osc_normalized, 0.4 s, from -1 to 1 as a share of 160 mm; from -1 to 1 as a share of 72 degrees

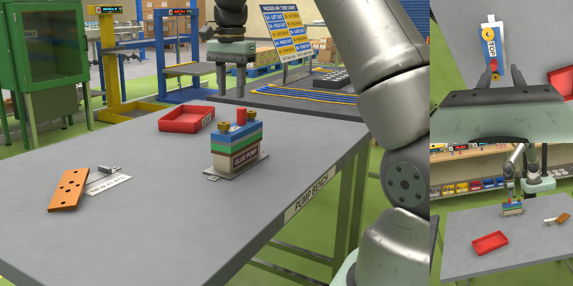R 523 -336 182, 0 0 -100, 100 -2 0, 42. Base. Camera 6 487 383, 54 -78 -32, -83 -56 -1

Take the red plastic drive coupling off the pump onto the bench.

[-0.136, -0.047, -0.250, 0.000, 0.000, 0.000, 0.24, 0.000, 0.000, 0.000]
